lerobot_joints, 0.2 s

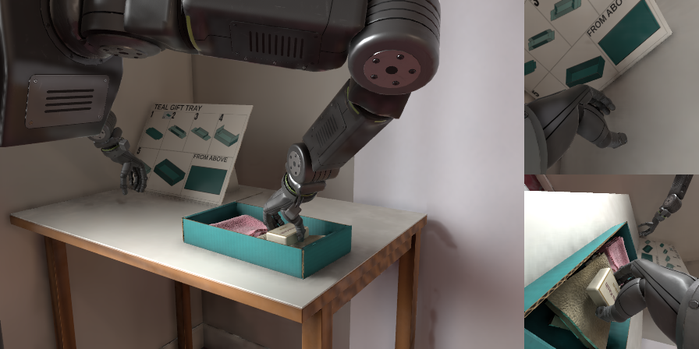R joints 78 71 -120 116 62 -11 -37, 427 -226 785, 45 -4 -89, 9 100 0, 45, tips 14 13 105, 17 70 106, 4 70 105, -10 71 102, -23 65 92. L joints 79 62 -111 99 45 -41 65, 526 317 788, -9 0 -100, -100 -4 9, 43, tips 12 -12 105, 18 -67 105, 3 -68 105, -11 -68 102, -24 -69 92. Torso joints 703. Base. Camera -332 -656 1082, 82 53 -20, 54 -84 -1
{"right_j1.pos": 77.6, "right_j2.pos": 70.6, "right_j3.pos": -119.7, "right_j4.pos": 116.0, "right_j5.pos": 61.7, "right_j6.pos": -11.0, "right_j7.pos": -36.7, "right_grip.pos": 56, "right_thumb_x.pos": 13.8, "right_thumb_y.pos": 12.6, "right_thumb_z.pos": 104.6, "right_index_x.pos": 17.1, "right_index_y.pos": 70.3, "right_index_z.pos": 105.7, "right_middle_x.pos": 3.7, "right_middle_y.pos": 70.2, "right_middle_z.pos": 105.3, "right_ring_x.pos": -10.1, "right_ring_y.pos": 70.9, "right_ring_z.pos": 101.6, "right_little_x.pos": -22.9, "right_little_y.pos": 64.6, "right_little_z.pos": 91.9, "left_j1.pos": 79.0, "left_j2.pos": 62.0, "left_j3.pos": -111.1, "left_j4.pos": 98.8, "left_j5.pos": 45.3, "left_j6.pos": -40.9, "left_j7.pos": 64.9, "left_grip.pos": 53, "left_thumb_x.pos": 12.2, "left_thumb_y.pos": -11.7, "left_thumb_z.pos": 104.7, "left_index_x.pos": 17.6, "left_index_y.pos": -67.3, "left_index_z.pos": 105.4, "left_middle_x.pos": 3.2, "left_middle_y.pos": -67.5, "left_middle_z.pos": 105.4, "left_ring_x.pos": -10.5, "left_ring_y.pos": -67.9, "left_ring_z.pos": 102.0, "left_little_x.pos": -23.6, "left_little_y.pos": -69.3, "left_little_z.pos": 91.9, "t1.pos": 703.5, "forward.pos": 0.0, "left.pos": 0.0, "turn_left.pos": 0.0}

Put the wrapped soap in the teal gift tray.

{"right_j1.pos": 75.3, "right_j2.pos": 69.8, "right_j3.pos": -118.5, "right_j4.pos": 114.8, "right_j5.pos": 59.7, "right_j6.pos": -10.3, "right_j7.pos": -35.3, "right_grip.pos": 37, "right_thumb_x.pos": 14.2, "right_thumb_y.pos": 29.6, "right_thumb_z.pos": 101.6, "right_index_x.pos": 17.0, "right_index_y.pos": 60.2, "right_index_z.pos": 105.1, "right_middle_x.pos": 3.2, "right_middle_y.pos": 63.7, "right_middle_z.pos": 105.0, "right_ring_x.pos": -10.0, "right_ring_y.pos": 69.8, "right_ring_z.pos": 101.5, "right_little_x.pos": -22.9, "right_little_y.pos": 64.4, "right_little_z.pos": 91.9, "left_j1.pos": 79.0, "left_j2.pos": 62.0, "left_j3.pos": -111.1, "left_j4.pos": 98.8, "left_j5.pos": 45.3, "left_j6.pos": -40.9, "left_j7.pos": 64.9, "left_grip.pos": 54, "left_thumb_x.pos": 12.3, "left_thumb_y.pos": -12.0, "left_thumb_z.pos": 104.7, "left_index_x.pos": 17.6, "left_index_y.pos": -66.9, "left_index_z.pos": 105.3, "left_middle_x.pos": 3.2, "left_middle_y.pos": -67.2, "left_middle_z.pos": 105.4, "left_ring_x.pos": -10.4, "left_ring_y.pos": -67.7, "left_ring_z.pos": 102.0, "left_little_x.pos": -23.5, "left_little_y.pos": -69.3, "left_little_z.pos": 91.9, "t1.pos": 703.5, "forward.pos": 0.0, "left.pos": 0.1, "turn_left.pos": 0.0}
